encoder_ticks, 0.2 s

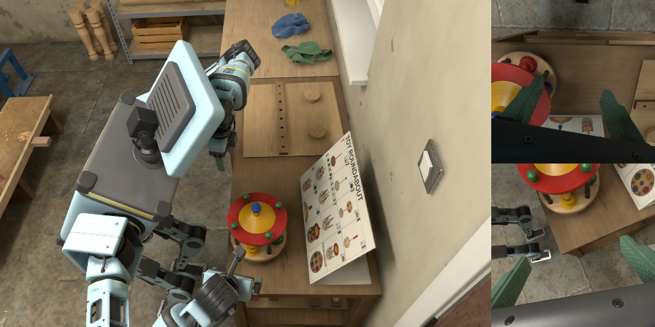R joints 123 75 -63 119 124 -87 -34, 414 -270 255, 4 54 -84, 100 -9 -1, 110. L joints 150 32 -77 126 125 -97 -87, 320 99 277, 0 0 -100, 10 100 0, 70. Torso joints 316. Base. Camera 550 -625 1190, -14 61 -78, 99 14 -6
3442,2897,1334,3397,3454,1059,1656,110,3757,2408,1167,3477,3466,944,1060,70,316,0,0,2048

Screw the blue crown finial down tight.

done
